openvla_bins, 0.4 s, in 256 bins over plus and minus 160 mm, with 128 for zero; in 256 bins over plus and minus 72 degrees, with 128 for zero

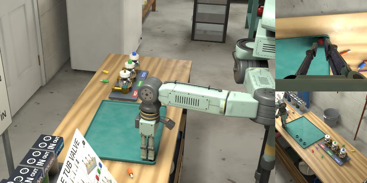R 39 211 1366, -1 88 47, -26 45 -85, 23. Camera 869, 1 -88 -47

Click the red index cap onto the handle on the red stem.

128 134 131 128 128 128 49
